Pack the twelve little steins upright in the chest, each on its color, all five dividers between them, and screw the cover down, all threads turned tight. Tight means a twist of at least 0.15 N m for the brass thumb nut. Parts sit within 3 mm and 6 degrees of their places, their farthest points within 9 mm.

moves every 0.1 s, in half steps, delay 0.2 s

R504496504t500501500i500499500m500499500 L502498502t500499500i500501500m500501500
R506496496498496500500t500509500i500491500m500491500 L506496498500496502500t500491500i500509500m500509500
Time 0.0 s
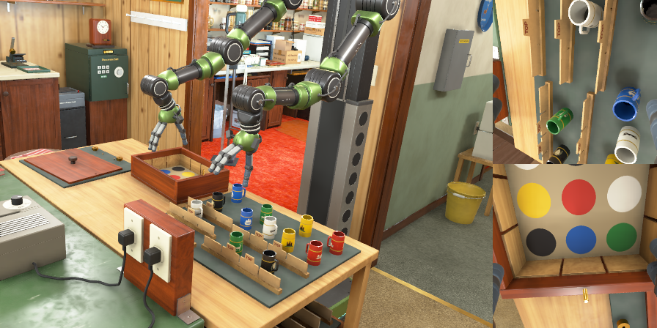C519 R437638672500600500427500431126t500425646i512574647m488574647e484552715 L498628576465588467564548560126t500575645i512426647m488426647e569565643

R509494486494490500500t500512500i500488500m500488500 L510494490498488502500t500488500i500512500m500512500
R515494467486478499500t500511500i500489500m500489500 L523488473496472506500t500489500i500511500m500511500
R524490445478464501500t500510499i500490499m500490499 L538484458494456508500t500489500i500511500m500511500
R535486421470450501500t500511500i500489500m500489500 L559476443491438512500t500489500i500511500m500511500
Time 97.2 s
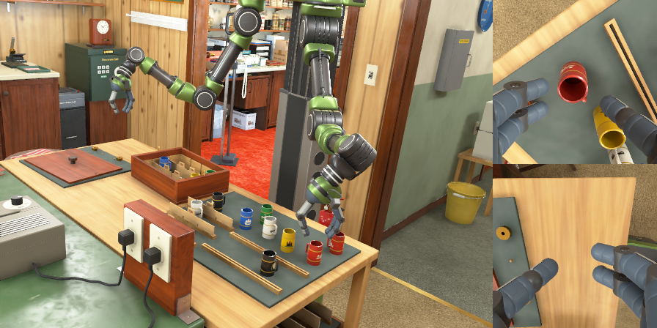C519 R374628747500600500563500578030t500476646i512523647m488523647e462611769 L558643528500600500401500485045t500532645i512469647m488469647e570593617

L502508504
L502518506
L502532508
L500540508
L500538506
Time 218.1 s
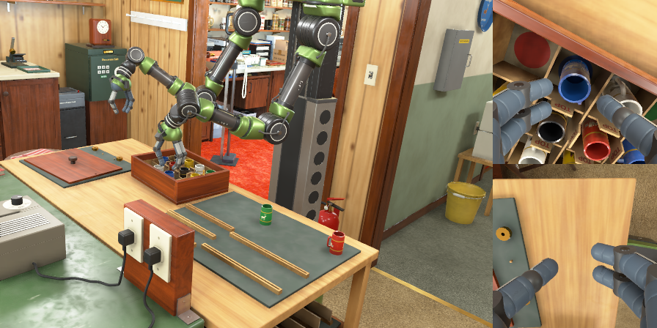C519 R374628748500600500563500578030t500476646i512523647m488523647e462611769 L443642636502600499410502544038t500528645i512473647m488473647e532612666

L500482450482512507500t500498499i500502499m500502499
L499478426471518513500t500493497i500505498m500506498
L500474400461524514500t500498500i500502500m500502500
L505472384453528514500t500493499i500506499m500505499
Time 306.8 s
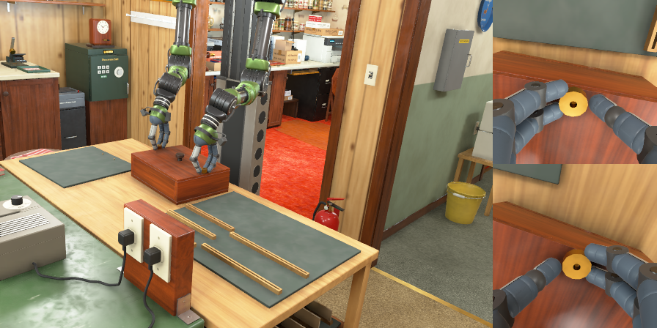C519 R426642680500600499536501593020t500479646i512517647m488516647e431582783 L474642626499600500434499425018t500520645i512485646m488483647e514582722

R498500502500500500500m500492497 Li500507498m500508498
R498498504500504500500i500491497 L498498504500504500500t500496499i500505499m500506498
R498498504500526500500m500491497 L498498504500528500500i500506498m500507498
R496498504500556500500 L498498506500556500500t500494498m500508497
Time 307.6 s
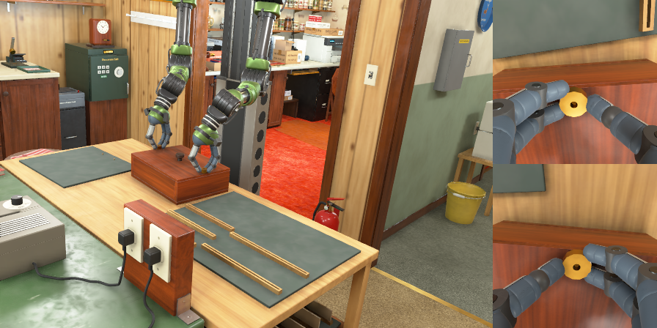C519 R426642680501600500575499566015t500483645i512516646m488515647e433580778 L474642626501600500407501464015t500518644i512486646m488484646e514580716

R498498504500640500500 L498498506500642502500
R498498506500636502500t500506498i500495498m500494498 L498498506502638502500t500496499i500503499m500503499
R498498506500618502500t500502499i500498499m500498499 L500498506502618500500t500499500i500501500m500501500
R498498504502588502500t500499500i500501500m500501500 L500498506502586500500t500501500i500499500m500499500
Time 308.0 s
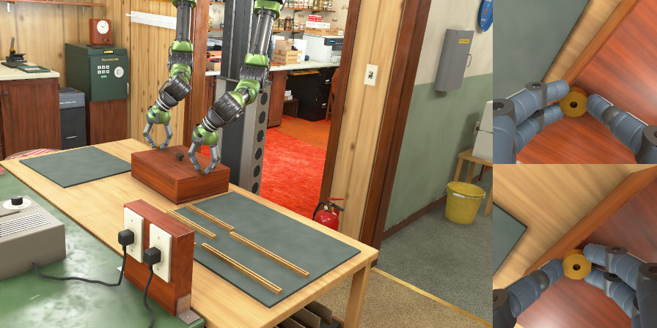C519 R426642680501600499599499486015t500483645i512516646m488515647e435574764 L474642627500600499412501548016t500518644i512486646m488484646e511574702

R498498504502528500500t500498500i500502500m500502500 L500496504502526500500t500502500i500498500m500498500
R500496504500468500500t500497500i500503500m500503500 L498496504500468500500t500503500i500498500m500497500
R500496502500414498500t500497500 L498496502500416500500
R500496502500382500500t500499500m500502500 L500496504500384500500t500501500i500499500
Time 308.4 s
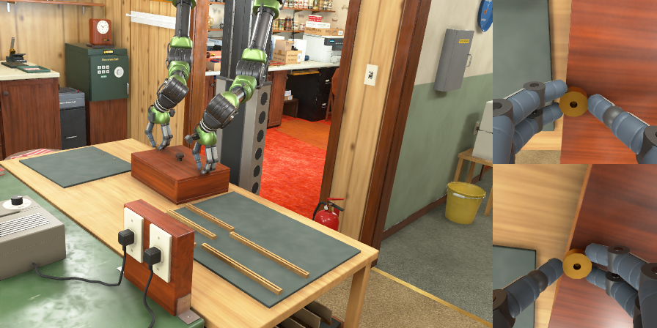C519 R426642680500600500591500460020t500481645i512519647m488517647e435572759 L474642627500600500428500569020t500520645i512484647m488482647e509571697

R500496502500366500500 L500494502500366500500t500498500
R500498502498360502500m500503500 L500496502500358500500
R500498502498360500500t500499501i500501500 L498496502498358500500
R498500502498364500500t500502501i500496500m500495500 L498498500498362500500t500498501i500504500m500504500
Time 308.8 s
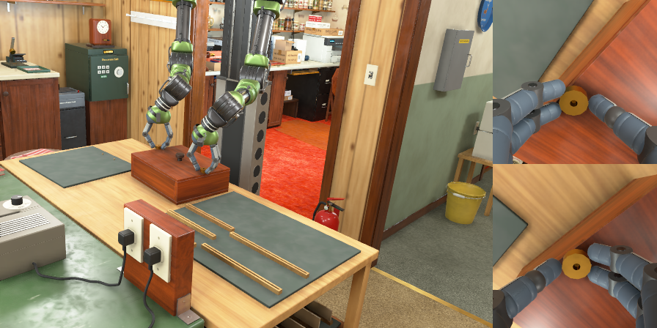C519 R426642680501600501594499535023t500480645i512520646m488519647e434578772 L474642627501600501400501500021t500520645i512483647m488481647e513578710

R498500500496384500500t500499501i500495500 L498498500496382502500t500501501i500501500m500505500
R498500500496414502500t500499500 L498498498496414502500m500505500
R498500500496472500500i500495500m500499500 L498500502496472502500t500499499i500502499m500501499
R498500502498530500500t500503499i500499500m500497499 L500500502498530500500t500494498i500505498m500503498
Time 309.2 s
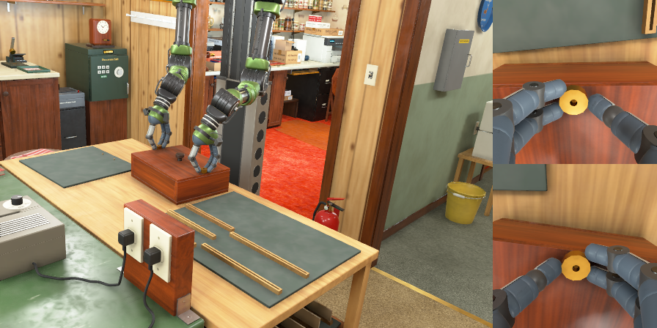C519 R426642680500600500546500589021t500479646i512517647m488516647e431582782 L474642627500600501426501433020t500520646i512483647m488484647e514581720

R498500504500584500500t500507498i500496498m500495498 L500500504500584500500t500491497i500508498m500506498
R498500502500618500500t500510497i500494497m500492497 L498498502500618500500t500490497i500508497m500506498
R498498502500636500500t500510497i500494498m500491497 L498498502500636500500t500492497i500507498m500504499
R498498502500642500500t500508497 L498498502500640502500t500494498i500506498m500503499
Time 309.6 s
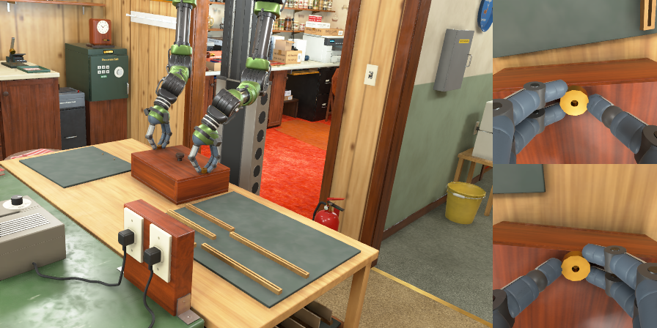C519 R426642680501600500575499566016t500482645i512515646m488516647e433581778 L474642627501600501407501464016t500518645i512485646m488485646e514580716

R498498502500642502500i500494498 L500498504500640502500
R498498502502638502500t500505498i500495498m500493498 L500498504500636502500t500496499i500505499
R498496502502618502500t500502499i500498499m500498499 L500498504502618502500t500498500i500502500m500501500
R498496502502588502500t500499500i500501500m500501500 L498496504502588500500t500501500i500499500m500499500
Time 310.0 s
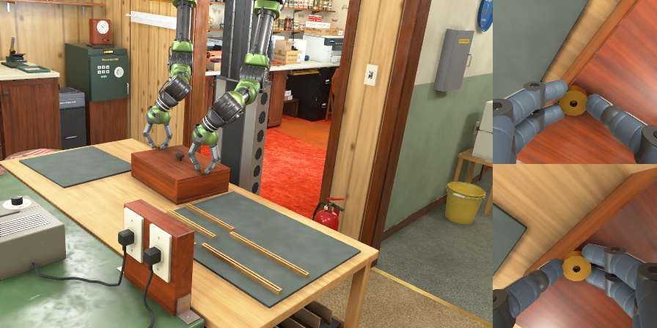C519 R426642680501600499599499486016t500482644i512515646m488515647e435574764 L474642627500600499412501548016t500518645i512485647m488485646e511574702

R498496502502528500500t500498500i500502500m500503500 L498496502502528500500t500502500i500498500m500498500
R498494502500470500500t500497500i500503500m500503500 L498496502500468500500t500503500i500497500m500497500
R498494502500416500500 L498496502500414498500
R500496504500382500500t500499500 L500496504500382498500t500501500
